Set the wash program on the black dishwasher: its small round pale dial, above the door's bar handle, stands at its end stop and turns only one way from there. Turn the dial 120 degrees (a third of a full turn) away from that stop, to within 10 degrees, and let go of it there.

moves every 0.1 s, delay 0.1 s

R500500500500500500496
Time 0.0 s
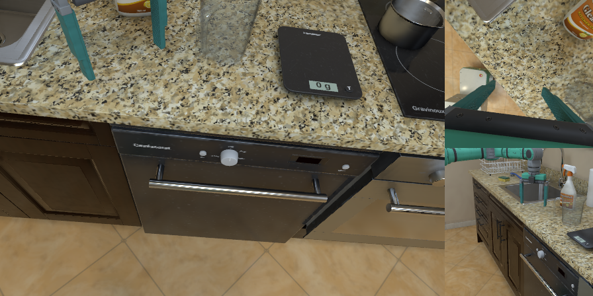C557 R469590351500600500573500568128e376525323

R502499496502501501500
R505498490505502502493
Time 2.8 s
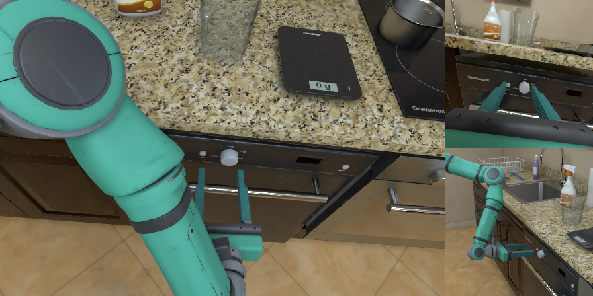C557 R515634322500518598600500500068e468547295

R500500501
hold
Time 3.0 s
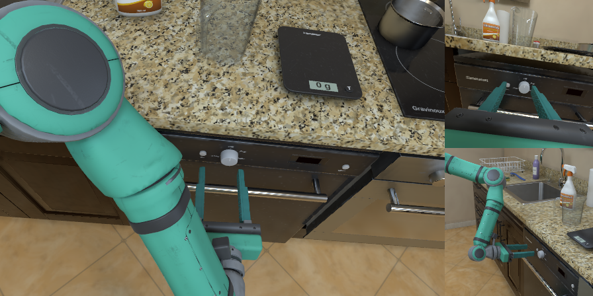C557 R515634323501518598600500499068e467549295

R500500500
R503504504502500500500e499508499
R507510511504501499500e496520497
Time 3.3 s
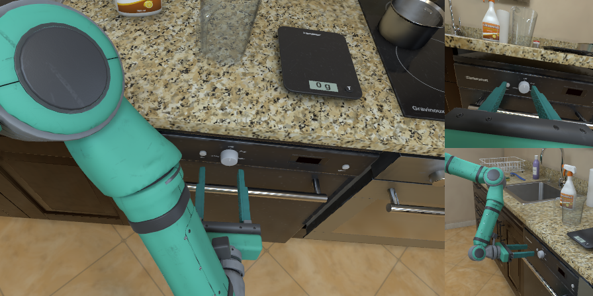C557 R515634323501518598600500499068e467549295

R510515517506501499500e492529496
R511515521507501500500e490534495
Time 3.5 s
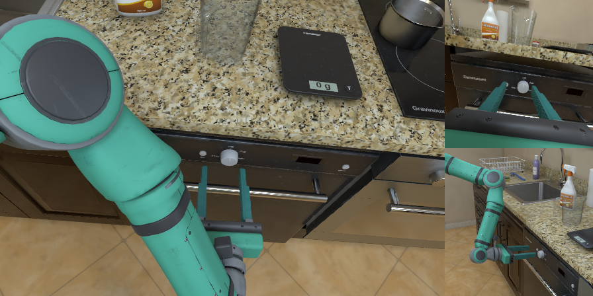C557 R517637325501515599600500499068e467553295

R508512520507502500500e489531496
R505506518507502500500e489523498
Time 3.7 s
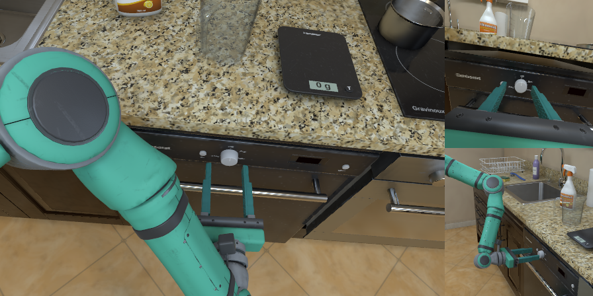C557 R519640330501509600600500499068e465561293

R503501515506502500500e490516500
R501499510504502500500e492510502
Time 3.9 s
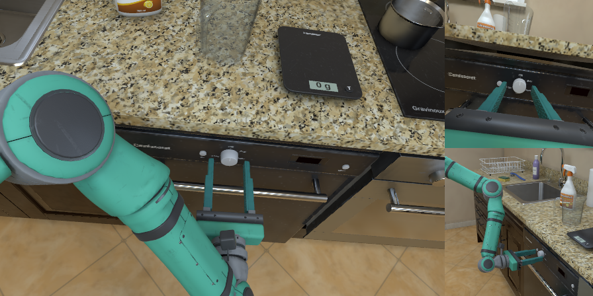C557 R521642334502504600600500498068e462566293

R500499505e495505502
R500500502
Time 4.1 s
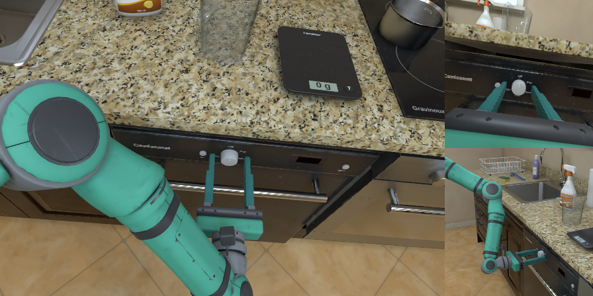C557 R521641336503501600600500497068e460569293

hold
R499500500500500500460
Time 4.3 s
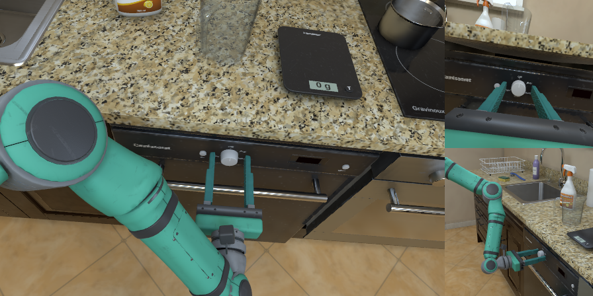C557 R521641337504500600600500496068e460569293

R499500500500500500460
R500500500500500500460
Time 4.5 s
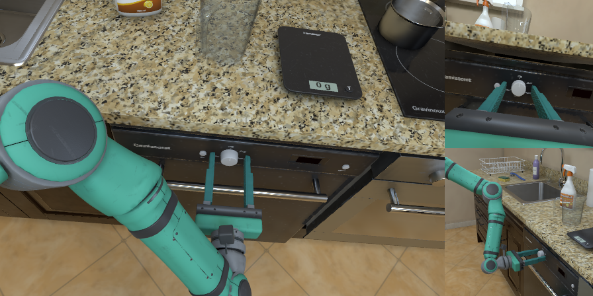C557 R521641337504500600600500496042e460569293

R500500500500500499490
R500500500500500500490
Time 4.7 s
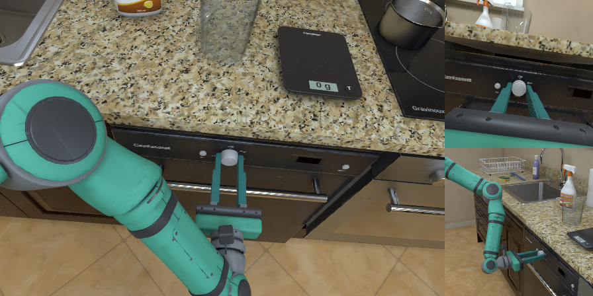C557 R521641337504500600600500496039e460569293

R500500500500500508490e498503500
R500500500501500521500e499501500
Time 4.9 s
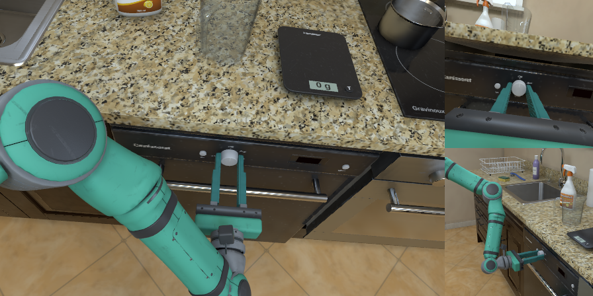C557 R521641337504500600600502496039e460569293

R500500500501500534500e508493497
R500500500501500545500e517485494
